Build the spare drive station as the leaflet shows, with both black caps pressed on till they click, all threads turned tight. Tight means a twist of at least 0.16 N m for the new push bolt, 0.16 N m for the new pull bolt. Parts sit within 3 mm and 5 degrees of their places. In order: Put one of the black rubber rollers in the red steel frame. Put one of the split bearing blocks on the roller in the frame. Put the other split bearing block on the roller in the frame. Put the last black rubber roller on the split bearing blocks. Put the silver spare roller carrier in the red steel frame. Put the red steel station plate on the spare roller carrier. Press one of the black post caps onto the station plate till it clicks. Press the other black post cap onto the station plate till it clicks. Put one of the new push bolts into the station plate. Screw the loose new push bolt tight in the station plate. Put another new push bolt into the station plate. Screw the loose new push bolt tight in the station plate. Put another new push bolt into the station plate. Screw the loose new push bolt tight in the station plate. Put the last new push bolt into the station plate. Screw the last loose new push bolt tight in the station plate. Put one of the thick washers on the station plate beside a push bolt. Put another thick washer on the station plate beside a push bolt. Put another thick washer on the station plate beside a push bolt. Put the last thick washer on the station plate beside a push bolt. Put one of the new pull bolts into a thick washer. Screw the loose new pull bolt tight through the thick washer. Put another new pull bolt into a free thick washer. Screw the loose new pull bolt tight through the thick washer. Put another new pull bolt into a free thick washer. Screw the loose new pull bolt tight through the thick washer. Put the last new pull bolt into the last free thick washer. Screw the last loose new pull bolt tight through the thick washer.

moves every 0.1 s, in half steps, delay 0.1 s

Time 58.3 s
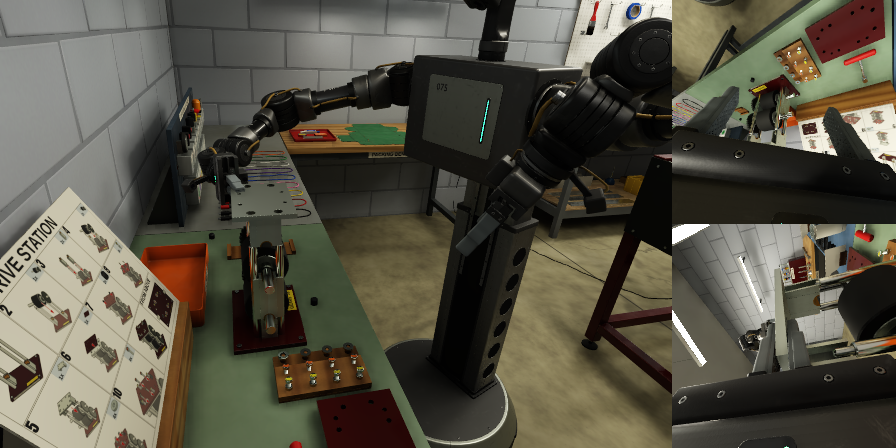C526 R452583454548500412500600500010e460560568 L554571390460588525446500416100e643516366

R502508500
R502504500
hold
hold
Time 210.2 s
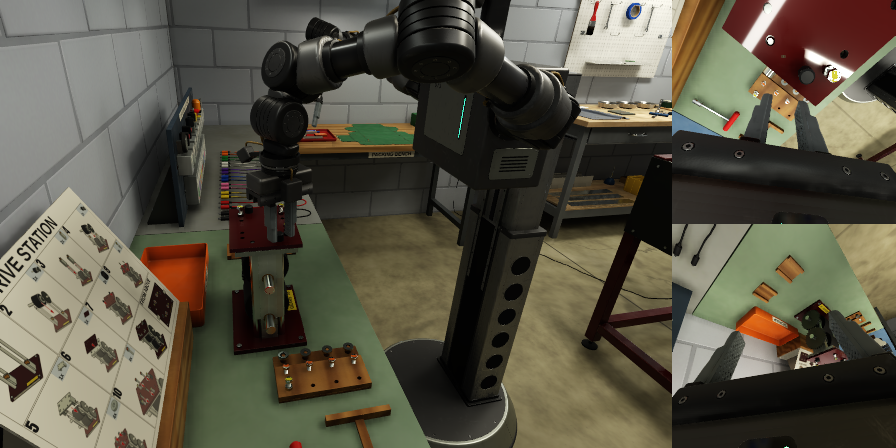C526 R472571573485588455595500469100e515518655 L477593419500600501569500572028e532503398

L521590401500382500500e522572447
L519604411500382500500e518578457
L514618428498388500500
L512628444500396500500
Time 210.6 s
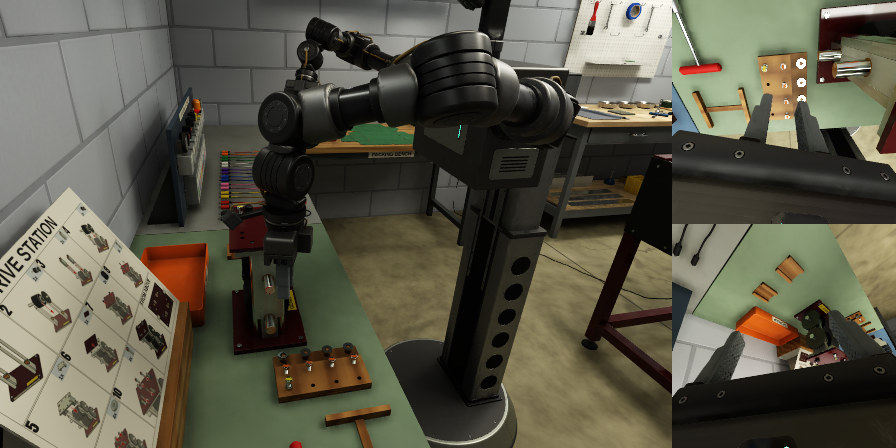C526 R472571573485588455595500469100e515518655 L481609400500600501498499600028e537517387

L507630464500408500500
L505626478500422500500
L502604492498450500500
L500576498
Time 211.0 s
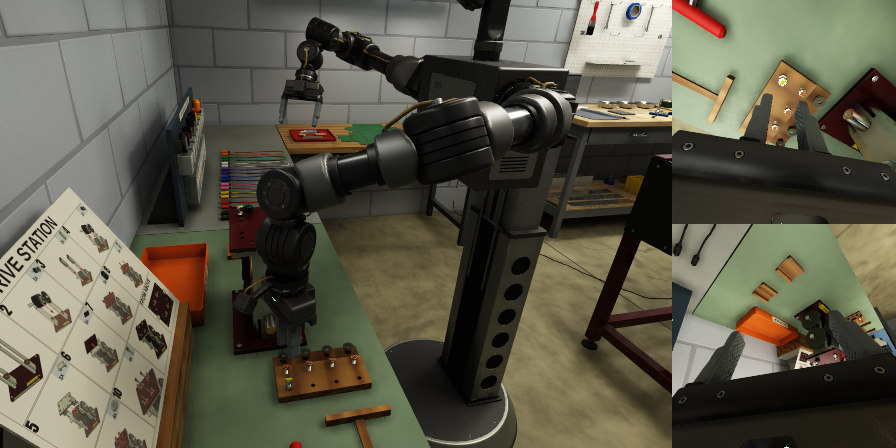C526 R472571573485588455595500469100e515518655 L483634391501600501439500580028e536535384

L498540502500494502500
L500516502500500502500
hold
hold
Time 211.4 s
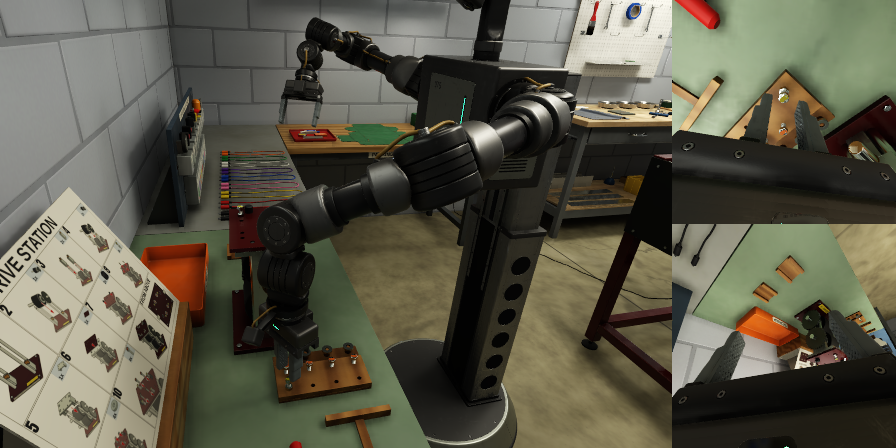C526 R472571573485588455595500469100e515518655 L483644391500600500431500573028e535543386

hold
hold
hold
L498498500
hold
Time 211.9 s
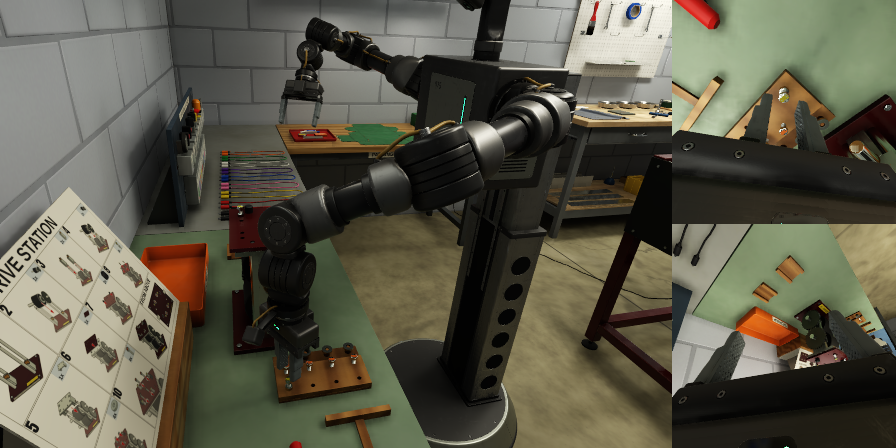C526 R472571573485588455595500469100e515518655 L483644391500600500432500573028e535543386

hold
hold
L502516502
L502530502
L502536502
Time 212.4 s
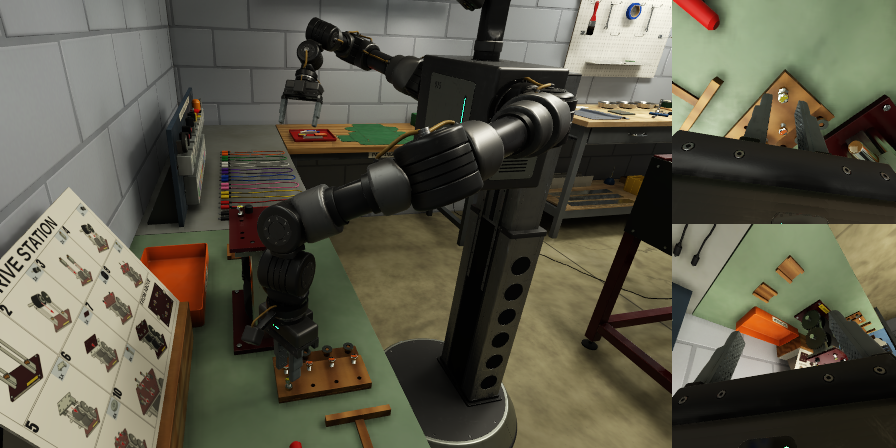C526 R472571573485588455595500469100e515518655 L483645391500600500432500573028e535543386

L500526500
L502514500
hold
hold
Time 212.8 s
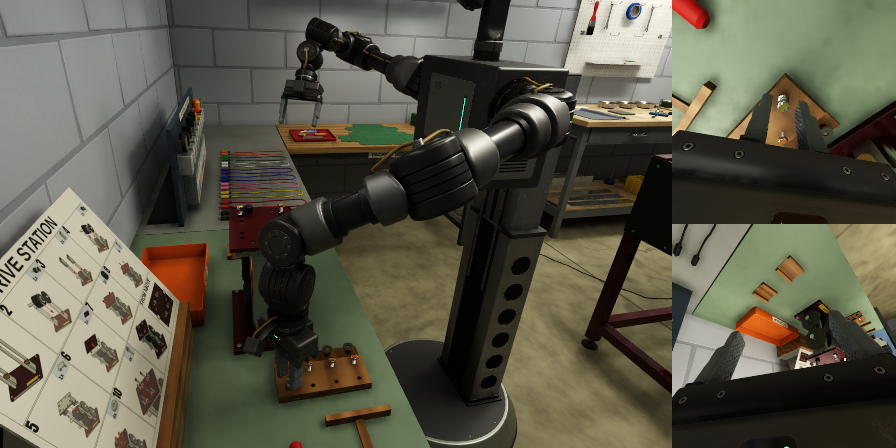C526 R472571573485588455595500469100e515518655 L483650391500600500432500573028e534547387

L500500500
L500500500500500500472
hold
L500500500
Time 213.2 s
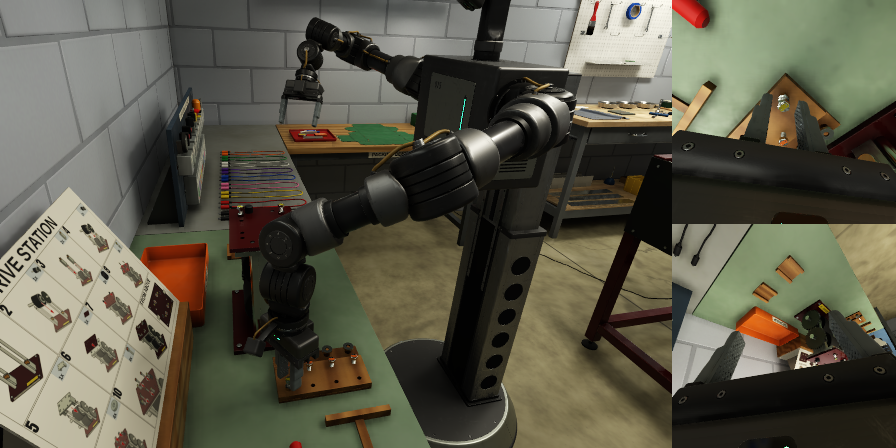C526 R472571573485588455595500469100e515518655 L483650391500600500432500573026e535547387

hold
hold
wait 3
L500482500
L500458500500498500500
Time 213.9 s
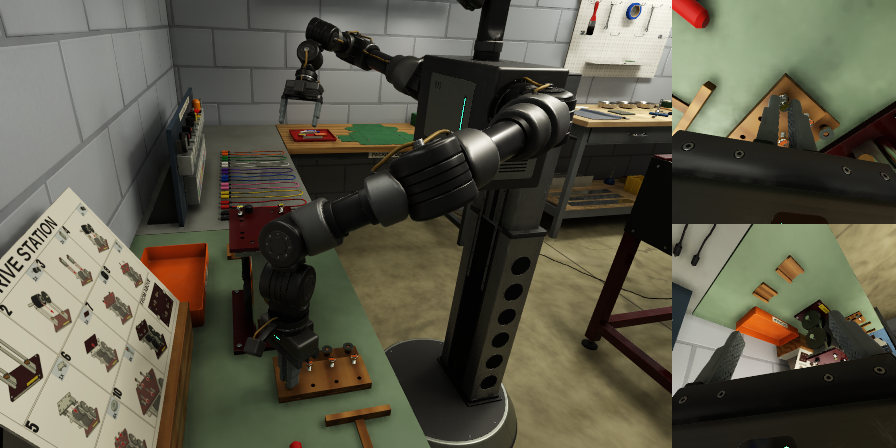C526 R472571573485588455595500469100e515518655 L483650391500600500432500573012e534547387

L498424500500486500500
L500400502500470500500e515438482
L504382506500442500500e521432481
L508374510500418500500e525430479
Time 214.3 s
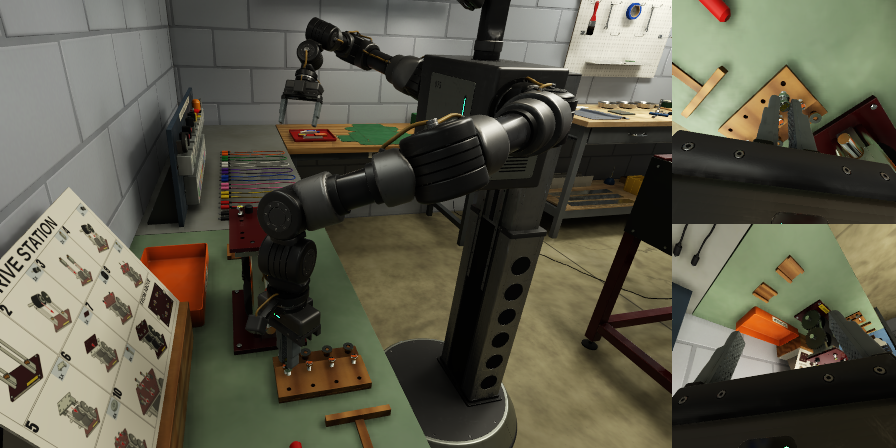C526 R472571573485588455595500469100e515518655 L483636391500600500423500564012e536540384

L515382519500404498500e523430485
L519394525502402498500e518426493
L523410535502404498500e516424499
L523424541500406498500e514432502
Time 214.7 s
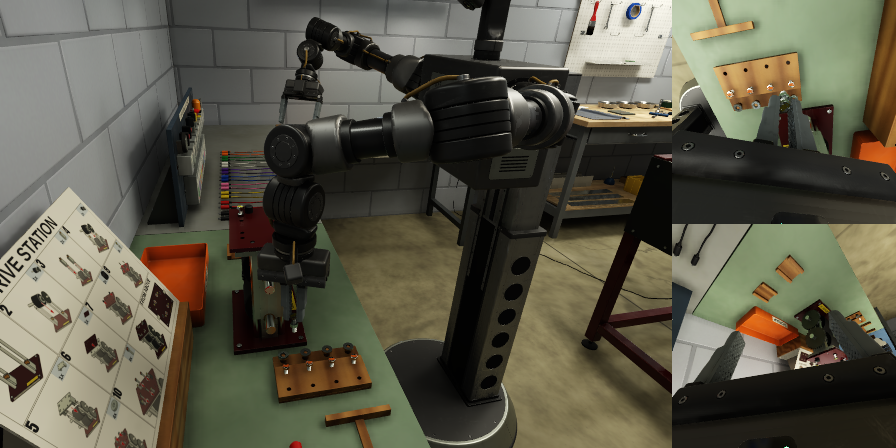C526 R472571573485588455595500469100e515518655 L486614395499600500400499508012e541526381

L512428548500406498500e502438514
L496432554500406498500e489442526
L476434559500402500500e475444541
L460440561500400500500e464446555
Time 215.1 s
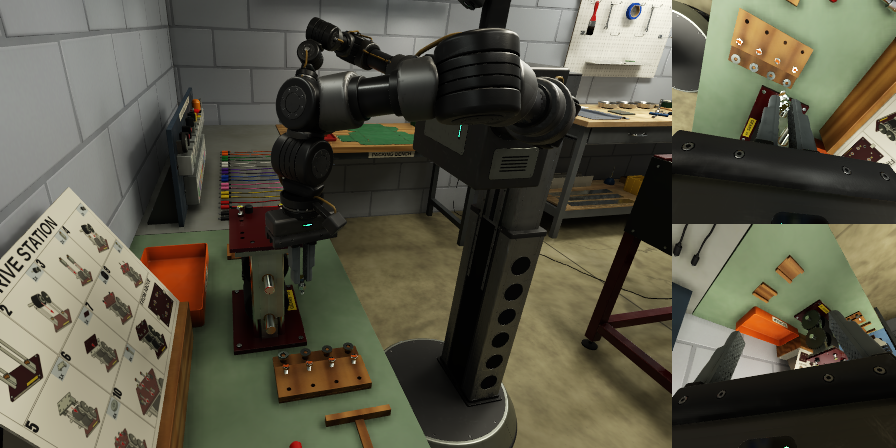C526 R472571573485588455595500469100e515518655 L487600404500600500414500449012e542514383

L444442562500398500500e454456564
L436444562502396500500e449458574
L430448562502398500500e445466582
L424452561500398500500e443472594
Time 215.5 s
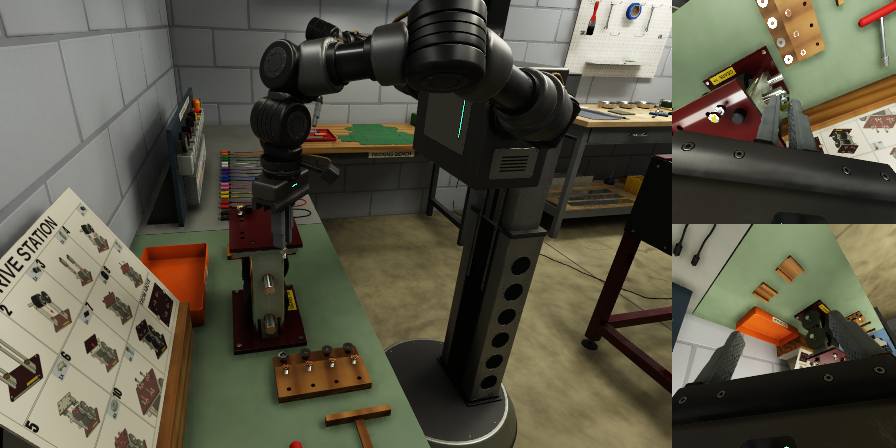C526 R472571573485588455595500469100e515518655 L477589416500600500464500407012e534505395

L418454565500400500500e438484604
L416464567500402500500e438494614
L426488557500418500500e449512596
L447514540500438502500
